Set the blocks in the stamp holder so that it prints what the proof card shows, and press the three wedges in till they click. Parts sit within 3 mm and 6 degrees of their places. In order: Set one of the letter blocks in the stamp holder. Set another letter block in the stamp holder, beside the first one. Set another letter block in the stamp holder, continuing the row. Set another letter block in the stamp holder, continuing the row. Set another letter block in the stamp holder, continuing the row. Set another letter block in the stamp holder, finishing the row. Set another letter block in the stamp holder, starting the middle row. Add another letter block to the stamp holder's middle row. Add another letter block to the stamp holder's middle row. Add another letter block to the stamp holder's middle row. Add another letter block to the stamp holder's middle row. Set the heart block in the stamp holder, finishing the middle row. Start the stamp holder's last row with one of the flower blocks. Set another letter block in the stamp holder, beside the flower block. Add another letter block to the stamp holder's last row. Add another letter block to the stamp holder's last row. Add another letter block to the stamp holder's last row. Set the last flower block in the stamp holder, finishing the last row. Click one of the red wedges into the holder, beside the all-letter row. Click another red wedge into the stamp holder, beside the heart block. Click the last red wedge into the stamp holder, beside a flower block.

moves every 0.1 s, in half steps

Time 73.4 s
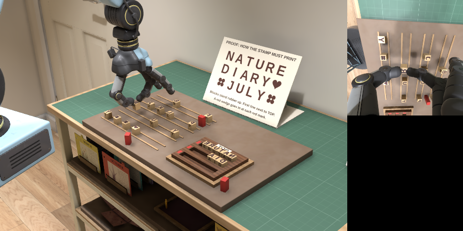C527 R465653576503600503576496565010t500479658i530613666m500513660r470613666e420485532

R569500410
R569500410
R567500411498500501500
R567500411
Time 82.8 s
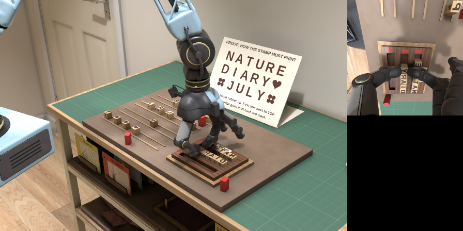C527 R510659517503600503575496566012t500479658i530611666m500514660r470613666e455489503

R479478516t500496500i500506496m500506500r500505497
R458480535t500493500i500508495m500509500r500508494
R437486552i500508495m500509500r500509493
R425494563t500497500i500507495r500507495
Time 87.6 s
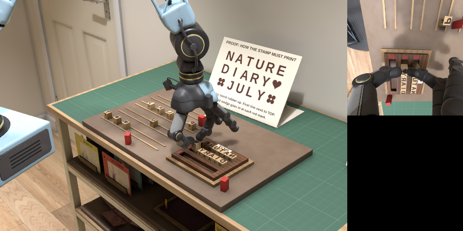C527 R507656521502600502576497565010t500480658i530613666m500514660r470614666e450486504

hold
hold
hold
R500502500500498500500
R502506499
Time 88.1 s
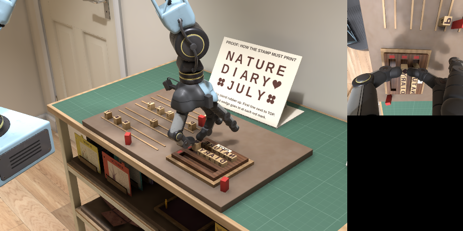C527 R507656521503600502576496565010t500480658i530613666m500514660r470614666e450486505

R502508499
R500510500
R499510498
R499512498
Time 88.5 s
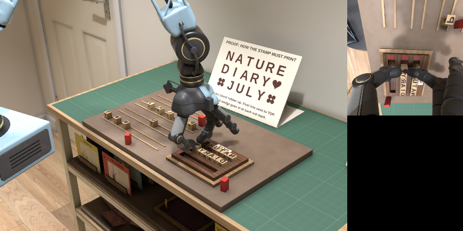C527 R507658521503600502575496566010t500480658i530613666m500514660r470614666e452487505

R500510500
R502508499
R502504496
R502502496
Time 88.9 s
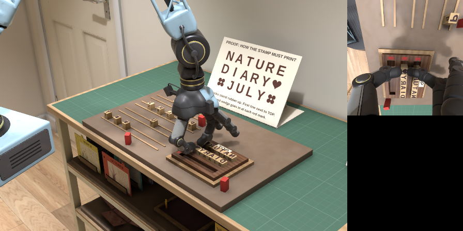C527 R507660521503600502575497566010t500480658i530613666m500514660r470614666e453488505

hold
R502500499
hold
hold
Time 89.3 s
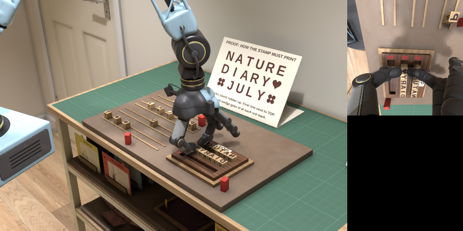C527 R508660520503600503575496566010t500480658i530613666m500514660r470614666e454488505

hold
Rt500501500m500498499
R500498500t500501500m500499500
Rt500499500m500501500
R498494501
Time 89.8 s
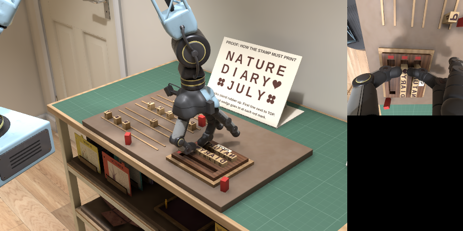C527 R508659520503600502575496566010t500480658i530613666m500514660r470614666e453488505

R489484509t500498500m500502500
R475476521t500496500i500505496m500506500r500504497
R450480542t500493500i500508494m500509500r500507494
R427490562i500509493m500509500r500509493
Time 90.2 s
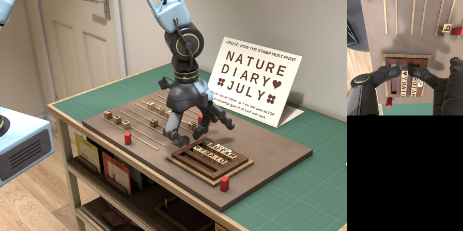C527 R502656525503600503575496565019t500477658i530617664m500519660r470617664e447485506

R417496572t500496500i500507494r500507494
R413498573r500505496
R413500573i500502498
R413500573i500504496e442494544
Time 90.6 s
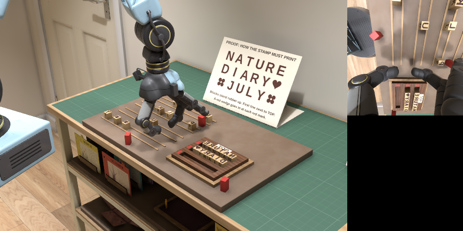C527 R484655540503600502575496566028t500473658i530621660m500525661r470624657e436483515

R414500574e442496544
R415500573
R417500572
R419504569
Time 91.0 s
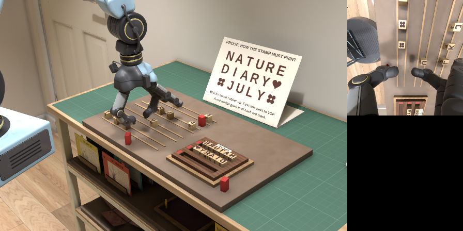C527 R465655556503600502576496565029t500473658i530621660m500525661r470624657e423482524

R437512552
R462518531
R485514513
hold
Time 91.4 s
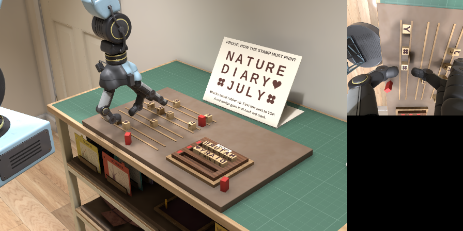C527 R456658563503600502575497566029t500473658i530621660m500525661r470624657e419484530

hold
hold
R500508500500502500500t500502500i500503497m500498500
R500518500t500506500m500494500
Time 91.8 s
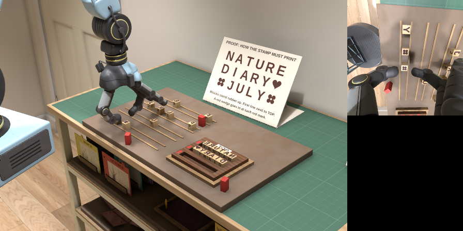C527 R456658563503600502576497565029t500473658i530621660m500525661r470624657e419484531

R500520500
R502516499m500494500
Rt500503500m500494500
R500502500t500503500m500494500
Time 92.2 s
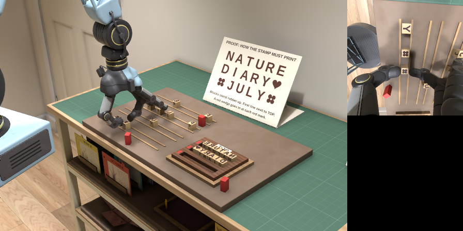C527 R456662563503600502576497565017t500478658i530620661m500519661r470624657e421486533

Rt500503500m500494500
Rt500504499m500494499
Rt500500499m500498499
Ri500502499m500497498r500498502
